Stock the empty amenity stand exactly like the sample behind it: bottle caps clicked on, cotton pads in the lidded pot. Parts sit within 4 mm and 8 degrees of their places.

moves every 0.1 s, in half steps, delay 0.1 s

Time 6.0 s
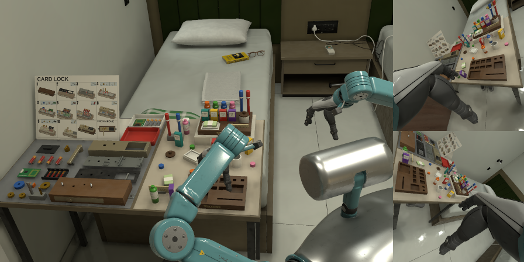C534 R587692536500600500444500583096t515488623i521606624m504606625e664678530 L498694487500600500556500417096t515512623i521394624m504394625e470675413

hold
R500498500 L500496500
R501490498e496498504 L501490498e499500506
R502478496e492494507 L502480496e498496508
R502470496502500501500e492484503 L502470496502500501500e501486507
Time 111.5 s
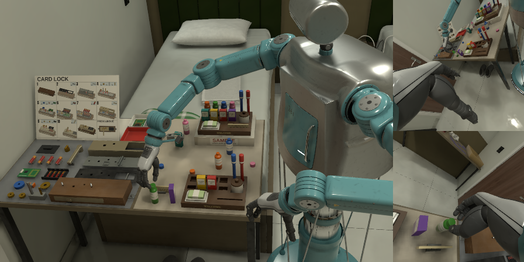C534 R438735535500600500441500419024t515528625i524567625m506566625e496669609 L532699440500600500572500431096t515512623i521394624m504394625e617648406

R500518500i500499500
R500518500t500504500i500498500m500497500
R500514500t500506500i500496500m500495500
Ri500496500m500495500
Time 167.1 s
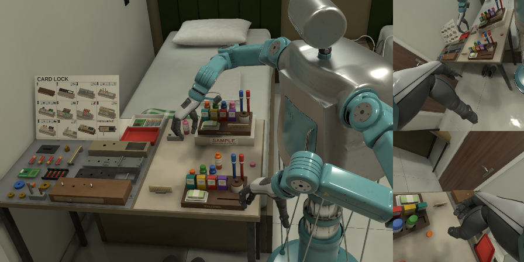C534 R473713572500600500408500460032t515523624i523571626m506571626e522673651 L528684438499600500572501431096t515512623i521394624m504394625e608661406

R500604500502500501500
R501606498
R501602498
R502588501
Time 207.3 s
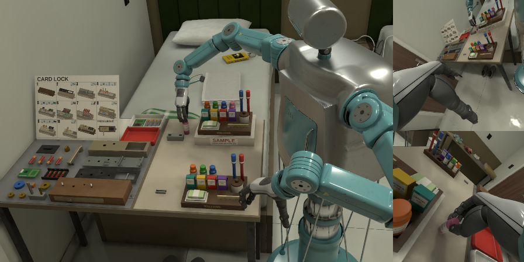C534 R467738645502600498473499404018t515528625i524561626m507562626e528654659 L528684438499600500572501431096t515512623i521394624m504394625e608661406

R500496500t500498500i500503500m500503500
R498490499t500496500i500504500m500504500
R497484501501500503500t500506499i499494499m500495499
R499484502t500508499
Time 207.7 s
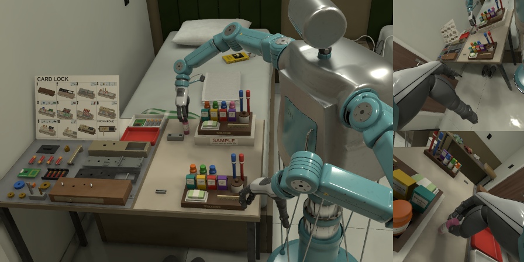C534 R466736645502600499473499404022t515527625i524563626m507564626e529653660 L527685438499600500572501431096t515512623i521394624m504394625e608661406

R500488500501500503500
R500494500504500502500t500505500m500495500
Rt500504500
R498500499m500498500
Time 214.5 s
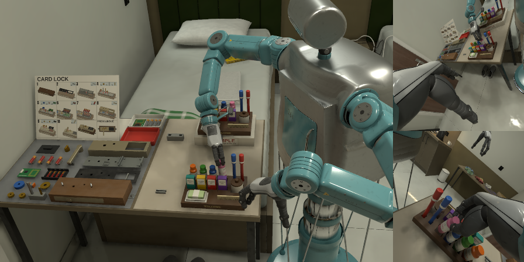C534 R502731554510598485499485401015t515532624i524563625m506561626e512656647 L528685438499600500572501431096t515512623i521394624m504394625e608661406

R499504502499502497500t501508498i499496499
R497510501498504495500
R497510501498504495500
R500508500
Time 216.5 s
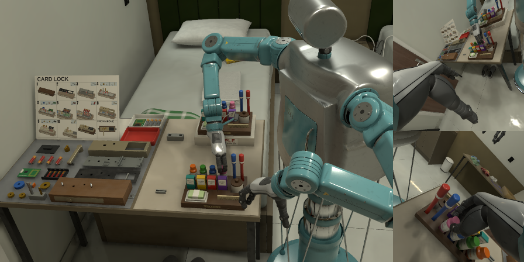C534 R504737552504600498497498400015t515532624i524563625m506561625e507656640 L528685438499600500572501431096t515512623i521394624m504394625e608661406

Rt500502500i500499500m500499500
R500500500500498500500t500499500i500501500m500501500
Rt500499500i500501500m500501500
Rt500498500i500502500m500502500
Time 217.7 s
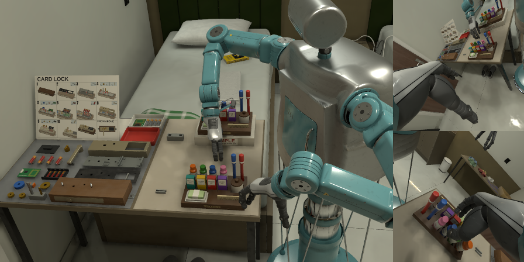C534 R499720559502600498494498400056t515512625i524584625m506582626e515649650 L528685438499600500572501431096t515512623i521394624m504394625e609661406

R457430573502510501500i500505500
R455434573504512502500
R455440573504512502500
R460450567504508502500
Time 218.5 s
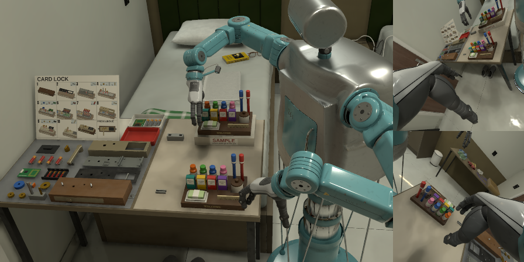C534 R484699584500600499483499401069t515505625i524589625m506589626e532647662 L528684438499600500572501431096t515512623i521394624m504394625e609661406

hold
R500500500
hold
hold
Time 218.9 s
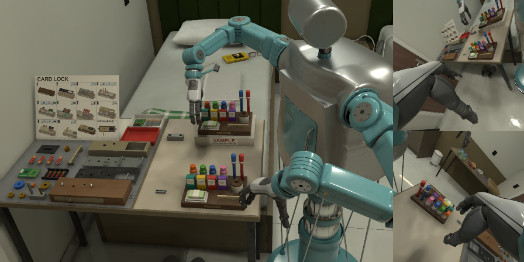C534 R484699585500600500483500401069t515505625i524589625m506589626e533647662 L528684438499600500572501431096t515512623i521394624m504394625e608661406

hold
hold
hold
hold
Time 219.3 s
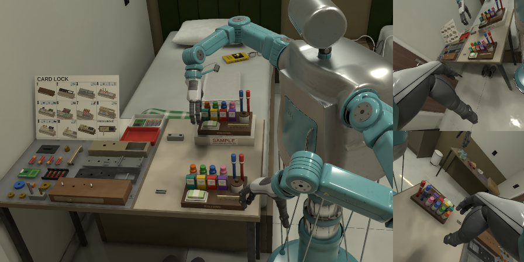C534 R484699585500600500483500401069t515505625i524589625m506589626e532647662 L528684438499600500572501431096t515512623i521394624m504394625e608661406

done
